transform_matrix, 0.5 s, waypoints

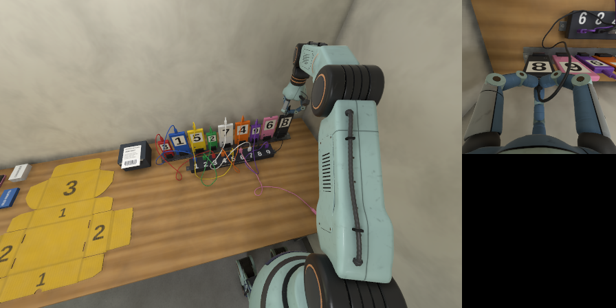R 590 -219 953, -6 1 -100, 50 87 -3, 6, tips 0 -10 131, 8 5 131, -11 7 132. Base. Camera 43 193 1509, 56 -14 -81, -24 -97 0
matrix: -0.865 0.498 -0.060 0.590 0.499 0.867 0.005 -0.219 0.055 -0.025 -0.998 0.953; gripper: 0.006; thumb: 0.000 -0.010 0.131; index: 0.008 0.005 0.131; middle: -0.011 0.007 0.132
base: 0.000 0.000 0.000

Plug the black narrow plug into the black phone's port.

matrix: -0.865 0.498 -0.064 0.590 0.499 0.867 0.007 -0.219 0.059 -0.026 -0.998 0.945; gripper: 0.000; thumb: 0.000 0.001 0.124; index: -0.006 -0.003 0.120; middle: 0.005 -0.003 0.120
